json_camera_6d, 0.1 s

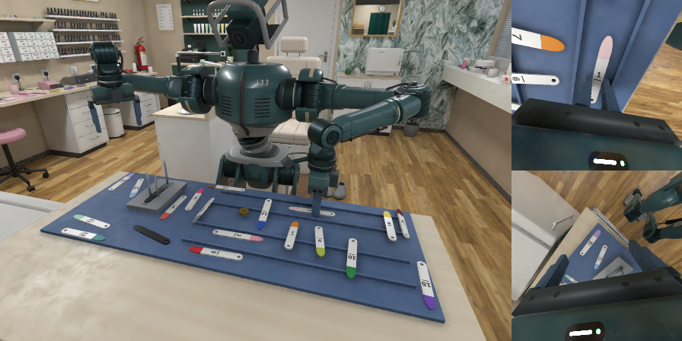R -427 -143 910, 0 90 43, 79 -26 56, 110. L 161 102 770, 0 90 43, 26 -41 87, 17. Base. Camera 442, 0 -90 -43
{"right": {"position": [-0.427, -0.143, 0.910], "rotation": [-0.615, -0.341, 0.711, 0.788, -0.265, 0.555], "gripper": 0.110}, "left": {"position": [0.161, 0.102, 0.770], "rotation": [-0.965, -0.114, 0.237, 0.263, -0.411, 0.873], "gripper": 0.017}, "base": [0.000, 0.000, 0.000]}

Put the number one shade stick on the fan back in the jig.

{"right": {"position": [-0.427, -0.143, 0.909], "rotation": [-0.615, -0.341, 0.711, 0.788, -0.265, 0.555], "gripper": 0.110}, "left": {"position": [0.156, 0.080, 0.761], "rotation": [-0.952, -0.131, 0.275, 0.305, -0.406, 0.861], "gripper": 0.000}, "base": [0.000, 0.000, 0.000]}
